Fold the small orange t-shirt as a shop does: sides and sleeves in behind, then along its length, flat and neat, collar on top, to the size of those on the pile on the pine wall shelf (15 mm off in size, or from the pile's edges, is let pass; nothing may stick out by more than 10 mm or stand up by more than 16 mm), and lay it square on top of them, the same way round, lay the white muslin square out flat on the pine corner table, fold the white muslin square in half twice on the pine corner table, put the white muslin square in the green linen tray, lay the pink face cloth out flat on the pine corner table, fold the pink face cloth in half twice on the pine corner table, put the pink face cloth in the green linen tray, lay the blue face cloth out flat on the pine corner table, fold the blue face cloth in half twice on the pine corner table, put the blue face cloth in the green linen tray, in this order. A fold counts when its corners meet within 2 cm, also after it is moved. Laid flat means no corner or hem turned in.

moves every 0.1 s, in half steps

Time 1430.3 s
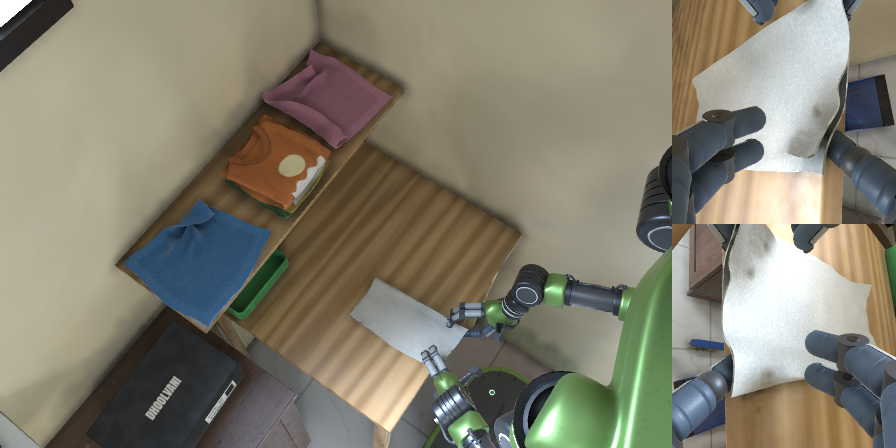C564 R555920383416555495447423537035t500468646i512521647m488519647e666841365 L540920363478555581552577463034t500532646i512481647m488481647e580842254

R505506496i500495500m500494500 L505506496i500506500m500506500
R505506496i500495500m500494500 L505506496i500506500m500506500
R503506497i500495500m500494500 L505506496i500506500m500506500
R504506499i500495500m500494500 L505506496i500506500m500506500
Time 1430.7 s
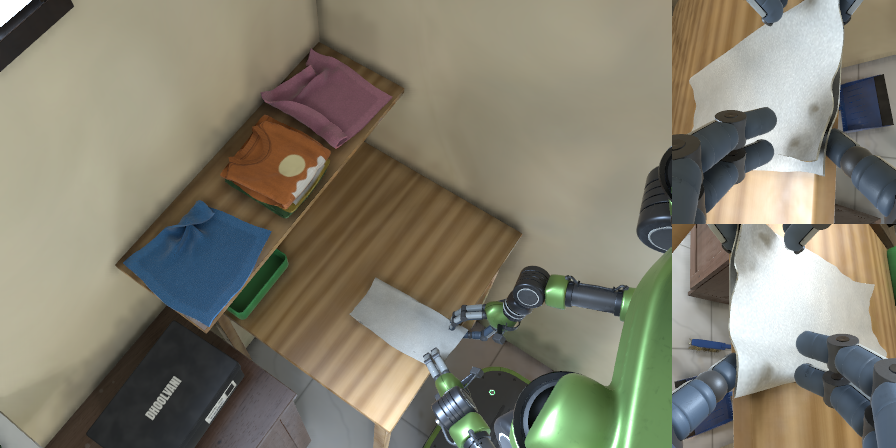C564 R555920382416555495448423537029t500468646i512516647m488513647e666841365 L540921362478554581552577463027t500532646i512487647m488488647e580842254

R504506499i500495500m500494500 L505506496i500506500m500506500
R505506496i500494500m500494500 L503506497i500506500m500506500
R505506496i500494500m500494500 L503506497i500506500m500506500
R505506496i500494500m500494500 L503506497i500506499m500506499
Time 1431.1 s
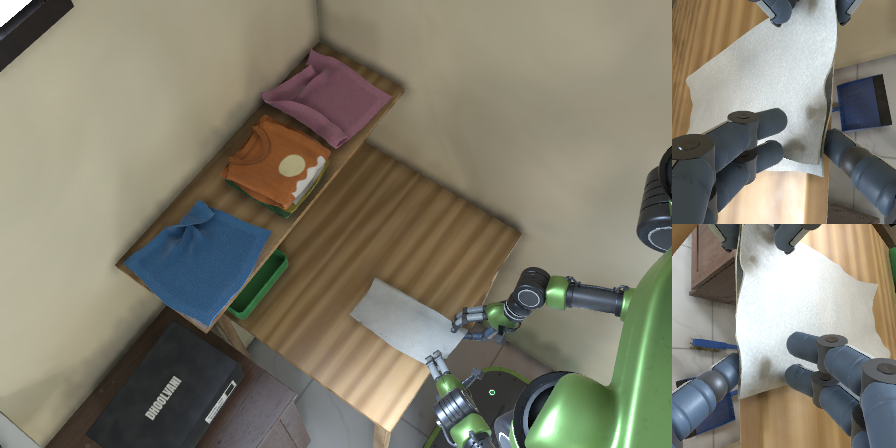C564 R556922382416555495447423537022t500468646i512510647m488506647e666841365 L541922362478554581552577463021t500532646i512494647m488494647e580842253

R503506497i500494500m500494500 L505506496t500498499i500504499m500504499
R503506497i500494500 L505506496t500490498i500506497m500506497
Ri500494500 Lt500477493i500514493m500514493
R504504499t500507498i500495497m500494497 L502504499t500468487i500521487m500521487
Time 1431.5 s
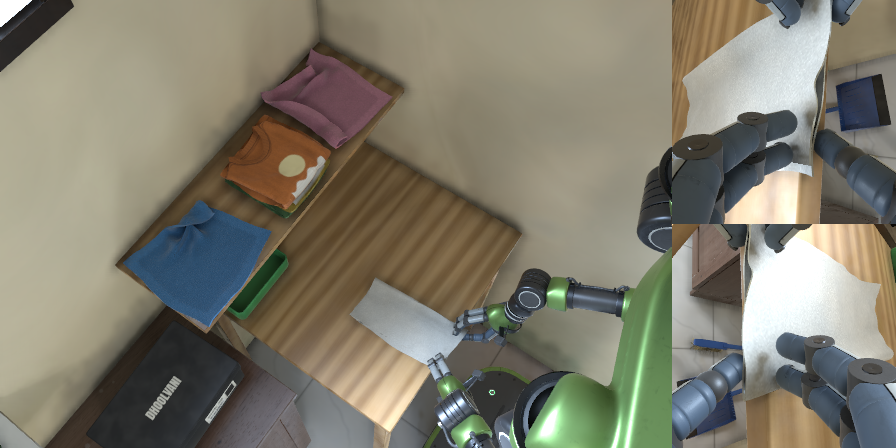C564 R556922382416555495448423537017t500468646i512504647m488501647e667841365 L541923361478554581552577463010t500527645i512499645m488499645e579842253

R502502499t500520494i500487493m500486492 Lt500472487i500521488m500521488
Rt500531487i500480487m500478486 L502502499
Rt500529487i500480488m500480487
Lm500519489
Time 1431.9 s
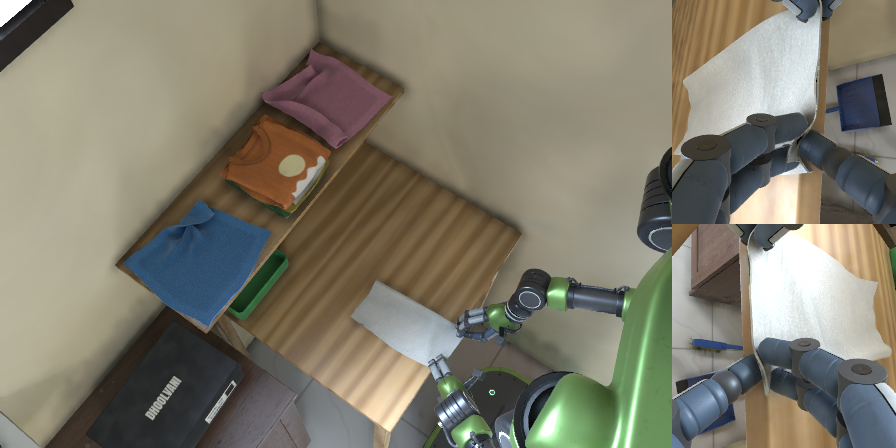C564 R556922382416554495448423537000t500480642i512493641m488496644e667841365 L542922361477554581552577463000t500517642i512505643m488504643e579842253

Lt500477489
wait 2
R500500500497500499500 L498498501
R499496503 L494494502499500498500
R495490504497500497500 L493490504497500497500i500518489
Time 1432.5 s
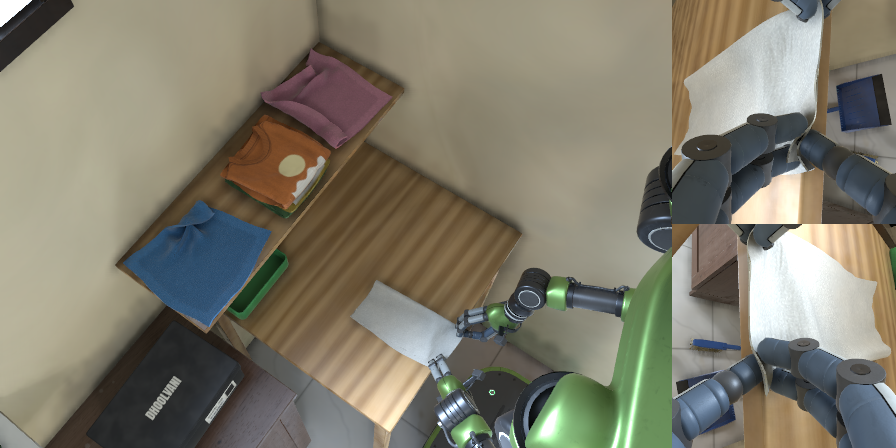C564 R556922382416555495448423537000t500482642i512493642m488495644e667841365 L541922361478555581552577463000t500517642i512505643m488505644e579842253

R493488504 L492488507
R490484508497500497500t500522490i500485491 L490486508497500497500
R488484508 L488486508
R486484509497500497500 L486484509499500496500
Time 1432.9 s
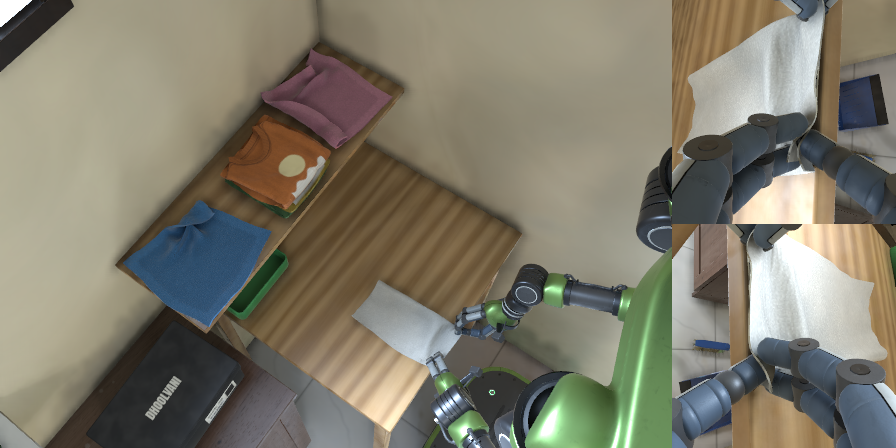C564 R555920383417556494446425538000t500483642i512493642m488494643e665841364 L540920362479556580554575462000t500517642i512506643m488505644e580843254

R486484509497500497500 L486482509499500496500
R485482511497500497500 L482482510499500496500
R483482512499500496500 L482482510497500497500
R479480513498500494500 L481482513496500495500
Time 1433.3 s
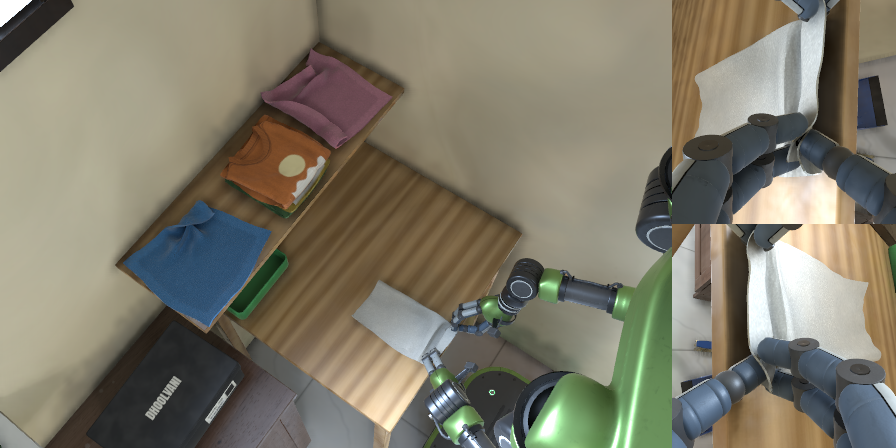C564 R552917384418557493445426539000t500483642i512493642m488494643e663842364 L537917364480557579555574461000t500517642i512506643m488505644e581843257

R477480514496500495500 L479480513496500495500
R476478517496500495500 L476478517496500495500
R474476517496500495500 L474476517496500495500
R472474518496500493500 L474474517496500493500
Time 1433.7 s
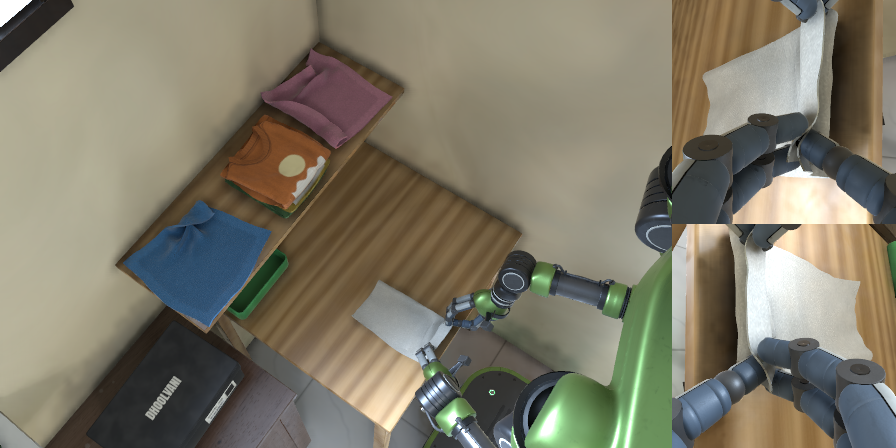C564 R548914387420560492443429541000t500483642i512493642m488494643e659844365 L534914367482560578557571459000t500517642i512506643m488505644e580845261

R472472518496500493500 L472472518496500493500
R470470519496500493500 L470470519496500493500
R469470521496500493500 L469470521496500493500
R467468522496500493500 L467468522494500494500
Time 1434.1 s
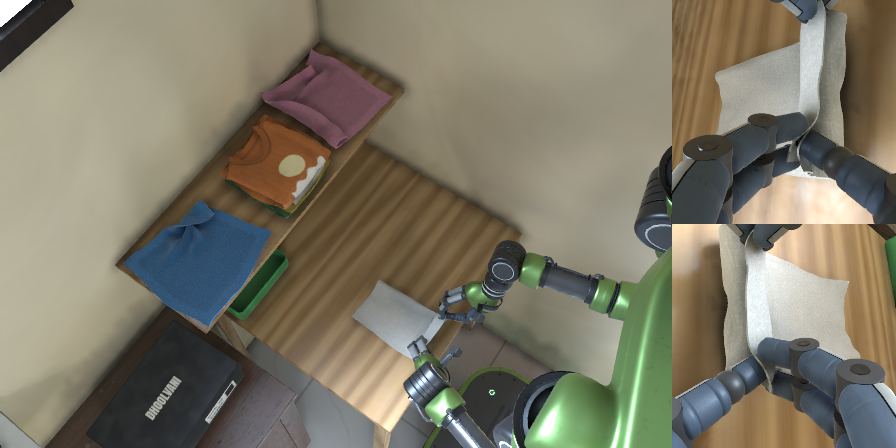C564 R544909390422562490440432542000t500483642i512493642m488494643e654846367 L529910370484562577560568458000t500517642i512506643m488505644e579847266

R465468522493500492500 L465468522494500494500
R463466523493500492500 L465466522494500494500
R463466523493500492500 L463466523495500491500
R463464523495500491500 L463466523495500491500
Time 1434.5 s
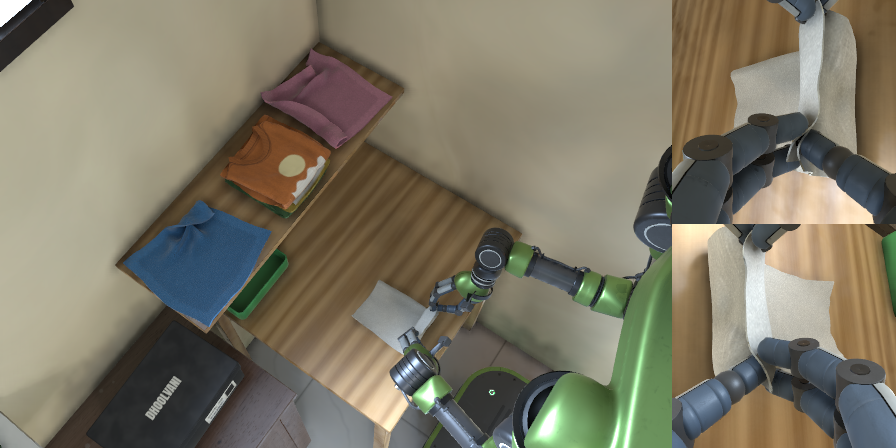C564 R538904394425565488437436545000t500483642i512493642m488494643e646849369 L524905373487565575563564455000t500517642i512506643m488505644e575849272

R463464523495500491500 L463466523495500491500
R463470523495500491500 L463470523493500492500
R464478525493500492500 L463478523493500492500
R463490523493500492500 L463492523493500492500
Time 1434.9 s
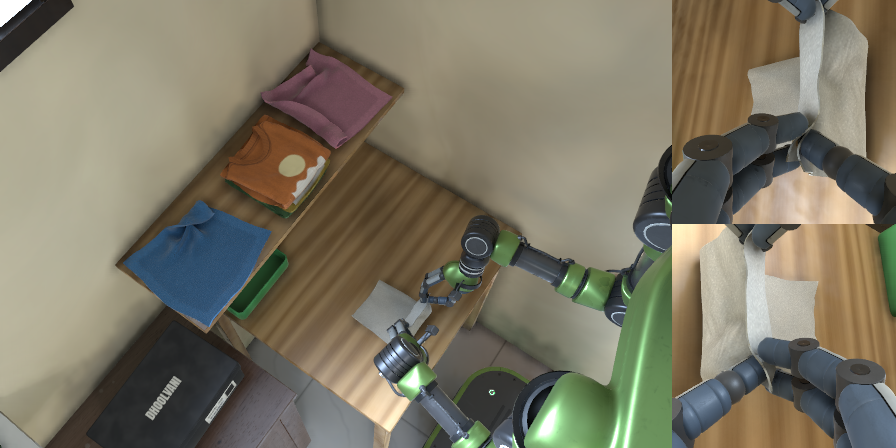C564 R533900397428568486435440546000t500483642i512493642m488494643e638851373 L519901376489568573565560454000t500517642i512506643m488505644e570851280

R463502523493500492500 L465504522495500491500
R463516523496500493500 L467516522495500491500
R465526522496500493500 L467524522495500491500
R467530522496500493500 L467530522494500494500
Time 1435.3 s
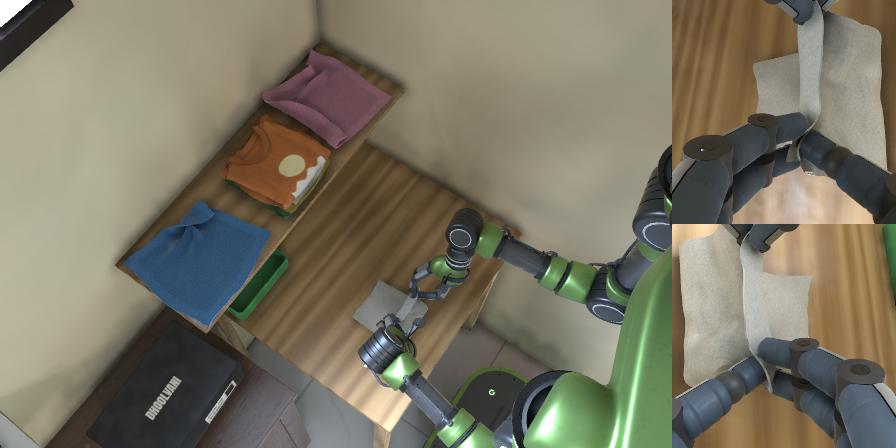C564 R526903401431571484432445548000t500483642i512493642m488494643e630852377 L512903381493571570568555452000t500517642i512506643m488505644e564852287

R469532521496500493500 L468532519494500494500
R468530519496500493500 L470532519494500494500
R470530519496500493500 L472530518496500493500
R472528518496500493500 L474528517496500493500
